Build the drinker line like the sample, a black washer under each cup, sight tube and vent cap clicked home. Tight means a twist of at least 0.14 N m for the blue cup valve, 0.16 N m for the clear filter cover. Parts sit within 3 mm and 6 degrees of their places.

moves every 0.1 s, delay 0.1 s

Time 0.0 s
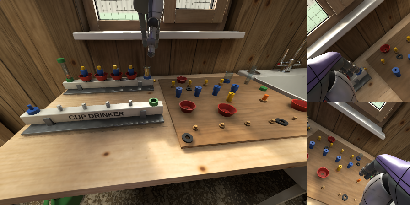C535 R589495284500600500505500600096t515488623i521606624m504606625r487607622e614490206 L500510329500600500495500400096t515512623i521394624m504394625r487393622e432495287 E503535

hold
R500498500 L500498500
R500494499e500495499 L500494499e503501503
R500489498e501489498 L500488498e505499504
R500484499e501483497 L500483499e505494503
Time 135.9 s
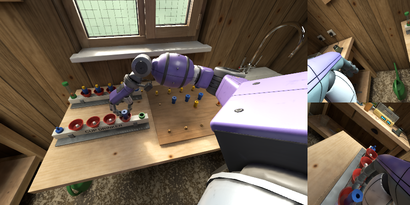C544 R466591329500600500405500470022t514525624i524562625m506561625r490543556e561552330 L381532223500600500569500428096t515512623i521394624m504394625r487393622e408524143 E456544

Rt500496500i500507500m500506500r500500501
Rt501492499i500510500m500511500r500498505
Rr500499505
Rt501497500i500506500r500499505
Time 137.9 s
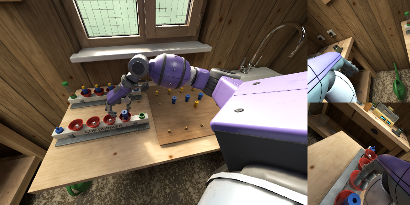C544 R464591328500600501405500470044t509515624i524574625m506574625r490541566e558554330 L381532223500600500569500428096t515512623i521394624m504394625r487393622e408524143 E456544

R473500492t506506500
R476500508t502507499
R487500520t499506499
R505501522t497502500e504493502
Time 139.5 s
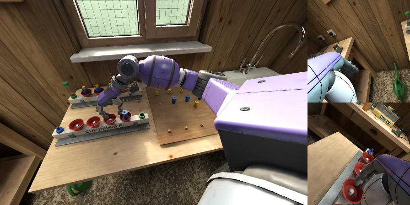C544 R456591329500600500405500470036t519524624i524574625m506574625r490541566e550556331 L381532223500600500569500428096t515512623i521394624m504394625r487393622e408524143 E456544

R525502492t498492501
R521504490t502490501
R515506494t507492501
R508505498t507496501
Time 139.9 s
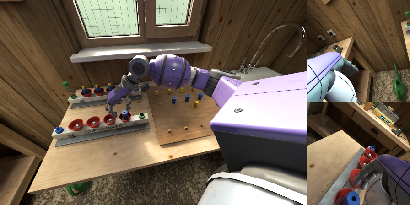C544 R465592330500600500405500470039t510520624i524574625m506574625r490541566e559554330 L381532223500600500569500428096t515512623i521394624m504394625r487393622e408524143 E456544

Rt502500500
Rt500502500
hold
R500499499t499502500
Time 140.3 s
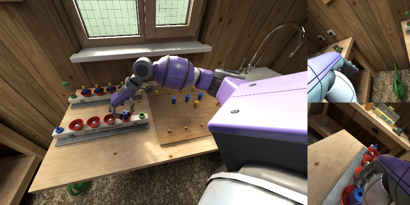C544 R467593329500600500405500470041t516518625i524574625m506574625r490541566e562554329 L381532223500600500569500428096t515512623i521394624m504394625r487393622e408524143 E456544

R496496499
R492494497
R491496488
R490499480
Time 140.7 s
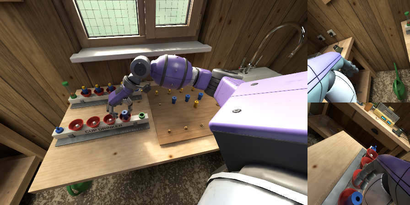C544 R465592328500600500405500470042t515518625i524574625m506574625r490541566e560554330 L381532223500600500569500428096t515512623i521394624m504394625r487393622e408524143 E456544

R482499483
R474499493t501507499
R476500508t499508499e478502504
R486501520t497507499
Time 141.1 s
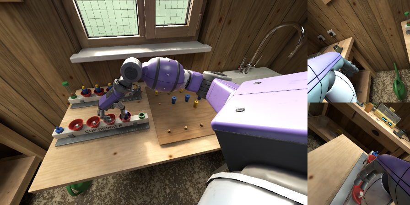C544 R457591323500600500405500470041t517518624i524574625m506574625r490541566e553556331 L381532223500600500569500428096t515512623i521394624m504394625r487393622e408524143 E456544

R504501523t499501500
R519500518
R525500505t500497500
R523501490t501494501
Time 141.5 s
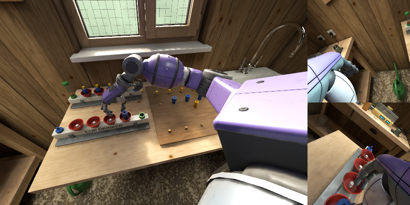C544 R460591332500600500405500470035t513524624i524574625m506574625r490541566e553555331 L381532223500600500569500428096t515512623i521394624m504394625r487393622e408524143 E456544

R512501480t504493501
R499501474t508496501
R484501480t508501500
R473500490t506505500
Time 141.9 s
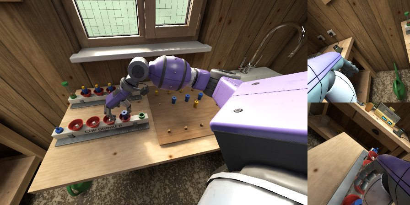C544 R463592324500600500405500470047t515513625i524574625m506574625r490541566e558554330 L381532223500600500569500428096t515512623i521394624m504394625r487393622e408524143 E456544

R476500507t502506500
R485499519t498505500
R492493517t496502500
R496487507t496500500
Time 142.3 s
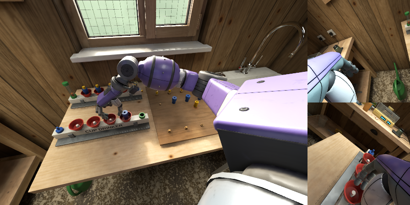C544 R454591328500600500405500470039t518520624i524574625m506574625r490541566e549557331 L381532223500600500569500428096t515512623i521394624m504394625r487393622e408524143 E456544

R509490502
R524497501
R532500502t499499500
R532503501
